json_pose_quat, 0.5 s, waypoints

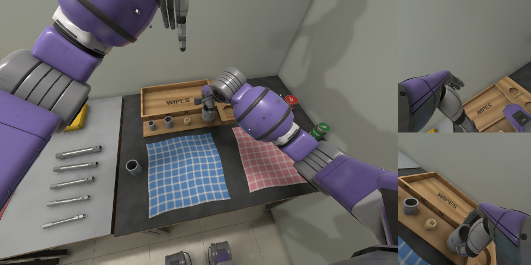R 544 -133 82, 0 -1 -100, 100 6 0, 40, tips 15 20 124, 21 76 125, 3 76 125, -12 71 122. L 579 -53 348, 0 0 -100, -100 0 0, 96, tips 15 12 123, 21 -106 124, 4 -106 125, -13 -107 122. Base. Head -11 56. Camera 131 -14 556, 55 -11 -83, -20 -98 0
{"right": {"position": [0.544, -0.133, 0.082], "rotation": [0.002, 0.687, 0.727, -0.002], "gripper": 0.040, "thumb": [0.015, 0.020, 0.124], "index": [0.021, 0.076, 0.125], "middle": [0.003, 0.076, 0.125], "ring": [-0.012, 0.071, 0.122]}, "left": {"position": [0.579, -0.053, 0.348], "rotation": [0.000, 0.707, -0.708, -0.001], "gripper": 0.096, "thumb": [0.015, 0.012, 0.123], "index": [0.021, -0.106, 0.124], "middle": [0.004, -0.106, 0.125], "ring": [-0.013, -0.107, 0.122]}, "base": [0.000, 0.000, 0.000], "head": [-0.200, 0.980]}

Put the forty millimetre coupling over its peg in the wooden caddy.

{"right": {"position": [0.544, -0.133, 0.064], "gripper": 0.026, "thumb": [0.016, 0.041, 0.119], "index": [0.020, 0.060, 0.122], "middle": [0.004, 0.069, 0.123], "ring": [-0.013, 0.070, 0.122]}}
